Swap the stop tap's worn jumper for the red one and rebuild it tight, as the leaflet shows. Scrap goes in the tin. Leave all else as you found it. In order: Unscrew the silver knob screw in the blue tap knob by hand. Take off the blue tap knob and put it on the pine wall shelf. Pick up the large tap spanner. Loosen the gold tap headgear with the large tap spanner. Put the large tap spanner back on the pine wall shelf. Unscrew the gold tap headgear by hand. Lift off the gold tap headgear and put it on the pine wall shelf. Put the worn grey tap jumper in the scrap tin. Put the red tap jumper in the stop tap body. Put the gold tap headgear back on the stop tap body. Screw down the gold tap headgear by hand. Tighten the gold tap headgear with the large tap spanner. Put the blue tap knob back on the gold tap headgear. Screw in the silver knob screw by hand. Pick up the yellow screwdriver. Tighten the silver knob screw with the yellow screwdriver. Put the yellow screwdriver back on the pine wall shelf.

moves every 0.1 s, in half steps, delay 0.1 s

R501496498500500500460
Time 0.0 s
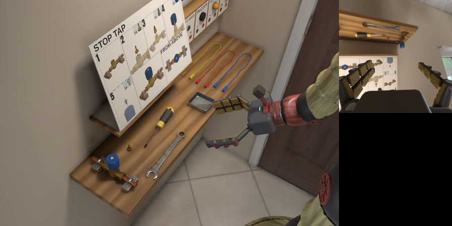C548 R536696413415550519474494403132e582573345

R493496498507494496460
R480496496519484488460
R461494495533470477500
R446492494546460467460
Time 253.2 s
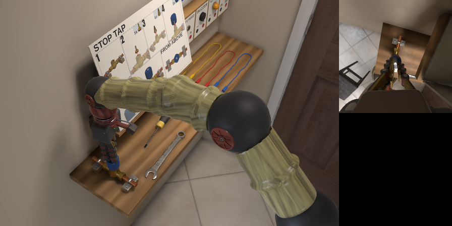C548 R463734414501600501531499595011e535621352

hold
hold
hold
hold
R509490495502500501500
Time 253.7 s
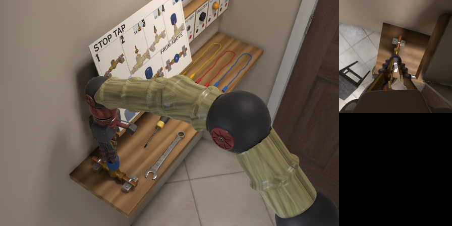C548 R463734414501600501531499595016e535621352

R519480488502498501525
R546484473502490501500
R575494466503482503500
R582508500508466506500
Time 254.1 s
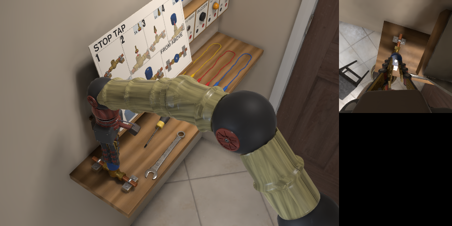C548 R466732412500600502528498596017e540618348

R574518544512450507500
R568522577514440506500
R567524588516436505500
R569520590519434507500
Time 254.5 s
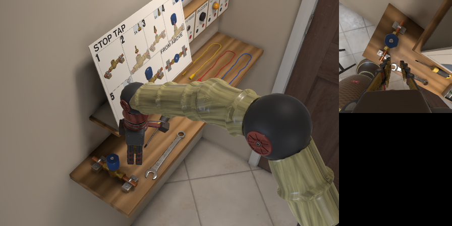C548 R484736421492599510491489599037e551616346

R571520587521434508500
R568518586521434508500
R568520584519436507500
R564518585519438507500
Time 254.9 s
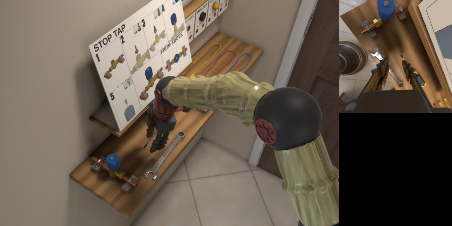C548 R498741439480597516447475581042e557618353

R560518586519440507500
R545514591516452505500
R526510592514466504500
R507508584509480501500
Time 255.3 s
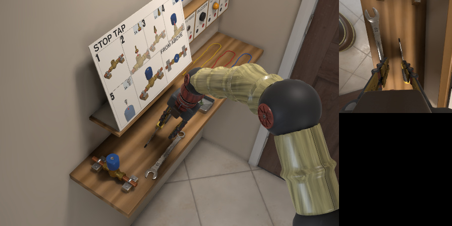C548 R509745455470594517424466555042e560622361

R499504571506490500500
R496500554506494500500
R497498539
R500496519
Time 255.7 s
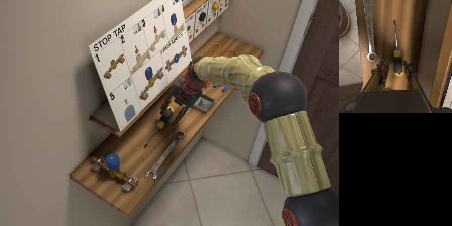C548 R509747471467593517419463545042e558628373

hold
hold
hold
hold
